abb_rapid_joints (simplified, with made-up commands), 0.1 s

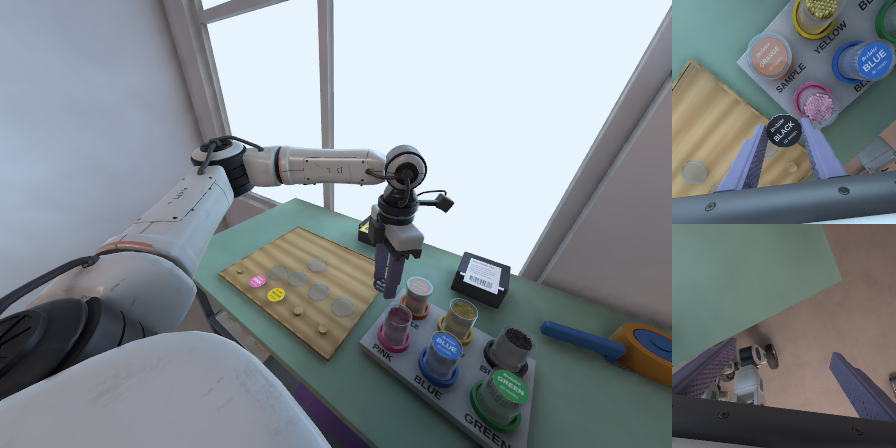R joints 151 78 -119 112 -67 114 -120, 330 -400 273, 0 -1 -100, -42 -91 1, 128. L joints 104 52 -98 104 -80 92 20, 451 254 137, -1 0 -100, -51 -86 0, 46. Torso joints 311. Base. Camera 131 66 504, 58 63 -52, 73 -68 0
T_ROB_R: MoveAbsJ [150.6,77.9,-118.8,111.6,-67.2,114.3,-119.8], v10, fine, tool0;
T_ROB_R: g_MoveTo 128.0;
T_ROB_L: MoveAbsJ [104.4,52.1,-97.7,103.6,-80.2,92.1,20.3], v10, fine, tool0;
T_ROB_L: g_MoveTo 45.9;
Set_torso [311.3];
Set_base [0.0,0.0,0.0];

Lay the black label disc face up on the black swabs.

T_ROB_R: MoveAbsJ [150.7,77.8,-118.8,111.4,-67.1,114.3,-119.8], v10, fine, tool0;
T_ROB_L: MoveAbsJ [103.7,43.0,-97.4,98.0,-79.6,90.5,23.3], v400, fine, tool0;
T_ROB_L: g_MoveTo 42.0;
Set_torso [310.3];
